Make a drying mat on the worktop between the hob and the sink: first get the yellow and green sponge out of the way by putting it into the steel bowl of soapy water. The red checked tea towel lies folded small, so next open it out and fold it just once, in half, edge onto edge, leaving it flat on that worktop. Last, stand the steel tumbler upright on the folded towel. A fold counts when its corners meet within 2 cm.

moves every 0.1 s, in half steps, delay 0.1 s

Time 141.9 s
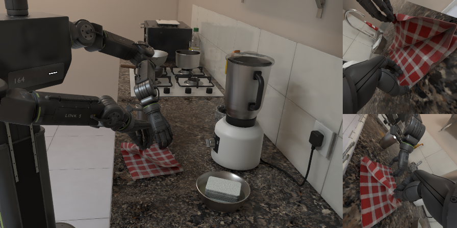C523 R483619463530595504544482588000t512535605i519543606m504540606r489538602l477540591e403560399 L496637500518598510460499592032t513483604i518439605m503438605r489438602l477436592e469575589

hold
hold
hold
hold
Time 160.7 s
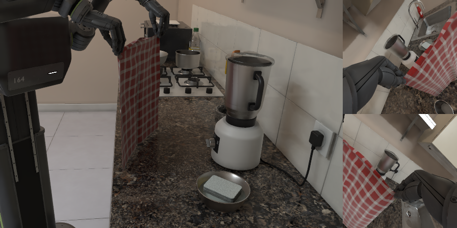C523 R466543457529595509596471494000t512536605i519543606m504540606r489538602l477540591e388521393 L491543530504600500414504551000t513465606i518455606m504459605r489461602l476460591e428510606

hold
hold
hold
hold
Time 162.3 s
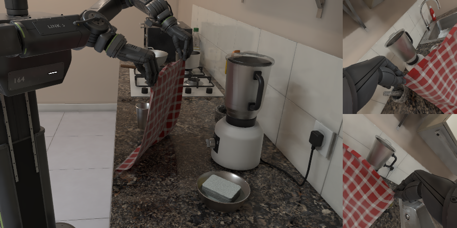C523 R492562449536593503593465486000t512536605i519543606m504540606r489538602l477540591e399533397 L516562522515598486412519543000t513465606i518455606m504459605r489461602l476460591e447515602

R584574473495510491500 L584574473485492488500
R582578473497510492500 L582578475486492486500
R578580474497510490500e543554538 L580580474486492486500
R576582474497510492500 L576582476486492486500
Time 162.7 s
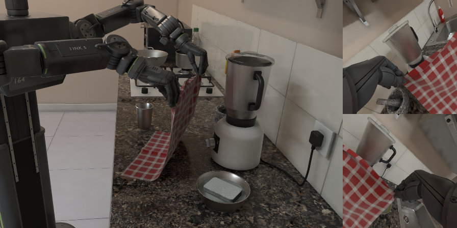C523 R507575444539592499590461481000t512536605i519543606m504540606r489538602l477540591e407541402 L531575518521595479412528538000t513464605i518455606m504459605r489461602l476460591e460529601

R574582475497510492500 L574582475485492488500
R572580475497510492500 L572580477485492488500
R561568480497508492500 L561570480487492490500
R548554484497506494500 L549556482491494491500
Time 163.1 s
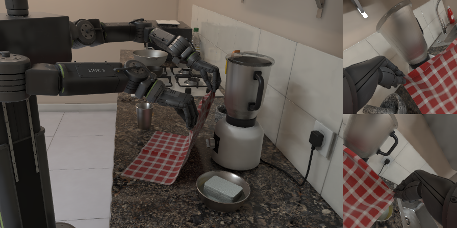C523 R518587440542590495588458478000t512536605i519543606m504540606r489538602l477540591e414550409 L542587514527592473412536532000t513464605i518455606m504459605r489461602l476460591e468550597

R528534490 L530536488495496493500
hold
hold
hold
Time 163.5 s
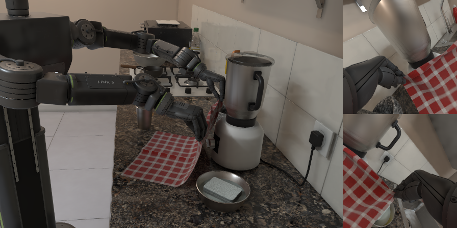C523 R525595438545589493586455476000t512536605i519543606m504540606r489538602l477540591e417556414 L549595511531590470413540529000t513464605i518455606m504459605r489461602l476460591e470562593

hold
R498498500
hold
R485504504502502502500 L483502504501500504500
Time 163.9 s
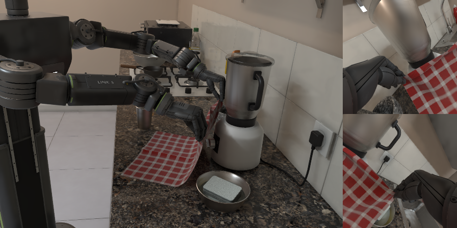C523 R525595438545589493586455476000t512536605i519543606m504540606r489538602l477540591e417556414 L549595511532590470413540528000t513464605i518455606m504459605r489461602l476460591e470563593

R464514509501502508500 L462512511507498511500
R439526516502502516500e485496478 L439524518512498520500
R420534522503500523500e480494471 L420534522517498526500
R412542525505500525500e480496471 L412542525518498531500
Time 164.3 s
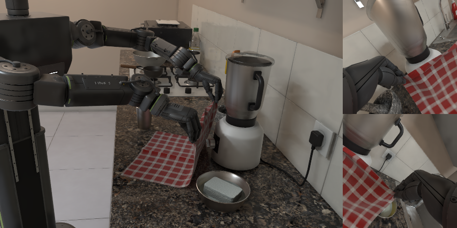C523 R521597440541591493587458475000t512536605i519543606m504540606r489538602l477540591e416556412 L545597513527592473411535529000t513464605i518455606m504459605r489461602l476460591e469559594

R408548526507500527500 L410548524520498533500
R410554526505502527500 L412554525520498533500
R412558525504502529500 L414558525520498533500
R416564525505502527500 L414562523520498533500
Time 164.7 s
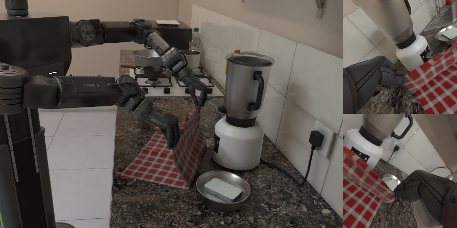C523 R505606444526596496593473474000t512536605i519543606m503540606r489538602l477540591e412556407 L529606518509598484406514530000t513464605i519454607m504458605r489461602l476460591e468551597

R416566523505500527500e487514488 L416566523520498533500
R416568523505500525500 L418566521518498531500
R418568523505500525500 L418568521516498528500
R420568524505502523500 L420566522517498526500
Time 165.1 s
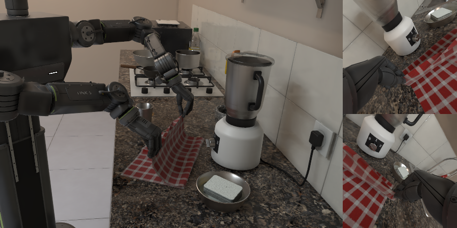C523 R493616448514599498595486473000t512536605i519543606m503540606r489538602l477540591e409559405 L517616521493600493405495530000t513464605i519454607m504458605r489461602l476460591e467549598

R424566522503502521500 L425566520515498524500
R433558517502500516500 L433558519512500518500
R444546515 L444546515507500511500
R460530511 L460530511
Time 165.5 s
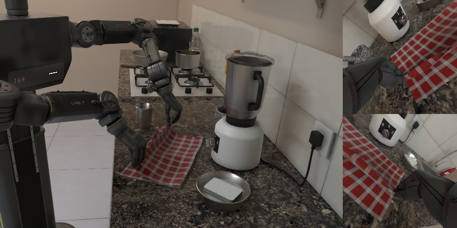C523 R479628452501600500596499472000t512536605i519544606m503540606r489538602l477540591e406565403 L503628525479598502406479527000t513464605i519454607m504458605r489461602l476460591e467551598

L477514505
hold
hold
hold
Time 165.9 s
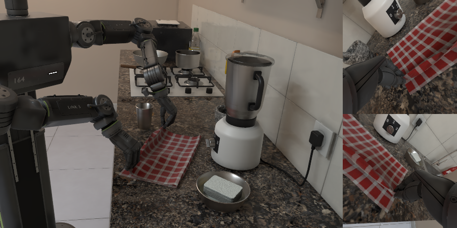C523 R475631453500600500596500472000t512536605i519544606m503540606r489538602l477540591e405567403 L499631526477597503406477527000t513464605i519454607m504458605r489461602l476460591e467551598

hold
hold
hold
hold
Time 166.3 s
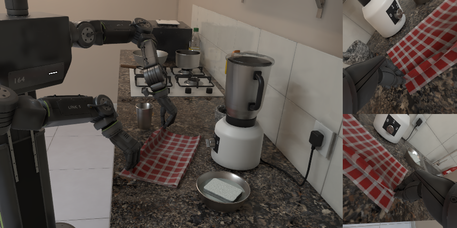C523 R475631453500600500596500472000t512536605i519544606m503540606r489538602l477540591e405567403 L499631526477597503406477527000t513464605i519454607m504458605r489461602l476460591e467551598

hold
hold
hold
hold
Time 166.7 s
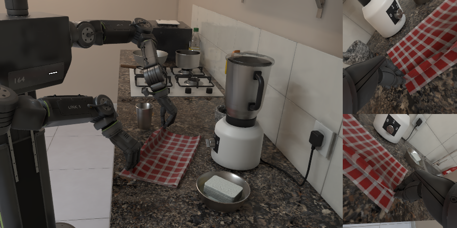C523 R475631453500600500596500472000t512536605i519544606m503540606r489538602l477540591e405567403 L499631526477597503406477527000t513464605i519454607m504458605r489461602l476460591e467551598

hold
hold
hold
hold
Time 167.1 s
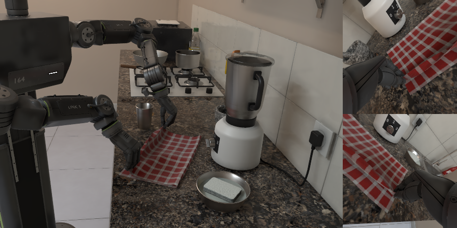C523 R475631453500600500596500472000t512536605i519544606m503540606r489538602l477540591e405567403 L499631526477597503406477527000t513464605i519454607m504458605r489461602l476460591e467551598

hold
hold
hold
hold
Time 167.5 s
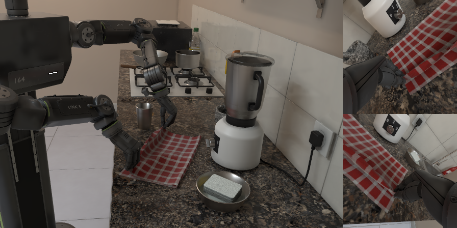C523 R475631453500600500596500472000t512536605i519544606m503540606r489538602l477540591e405567403 L499631526477597503406477527000t513464605i519454607m504458605r489461602l476460591e467551598

hold
hold
hold
hold
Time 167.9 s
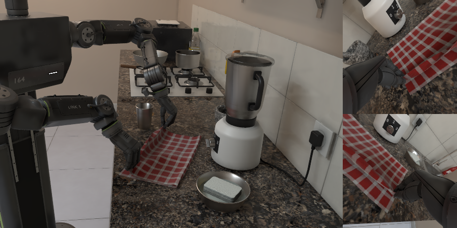C523 R475631453500600500596500472000t512536605i519544606m503540606r489538602l477540591e405567403 L499631526477597503406477527000t513464605i519454607m504458605r489461602l476460591e467551598

hold
hold
hold
hold
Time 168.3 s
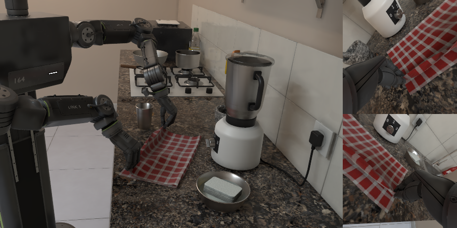C523 R475631453500600500596500472000t512536605i519544606m503540606r489538602l477540591e405567403 L499631526477597503406477527000t513464605i519454607m504458605r489461602l476460591e467551598

hold
hold
hold
hold
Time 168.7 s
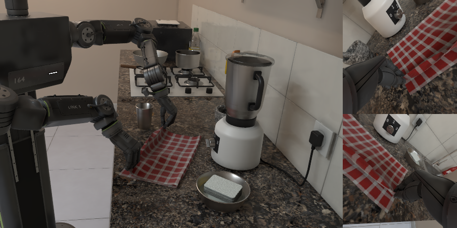C523 R475631453500600500596500472000t512536605i519544606m503540606r489538602l477540591e405567403 L499631526477597503406477527000t513464605i519454607m504458605r489461602l476460591e467551598

hold
hold
hold
hold
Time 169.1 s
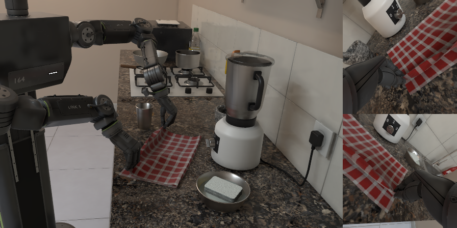C523 R475631453500600500596500472000t512536605i519544606m503540606r489538602l477540591e405567403 L499631526477597503406477527000t513464605i519454607m504458605r489461602l476460591e467551598

hold
hold
hold
hold
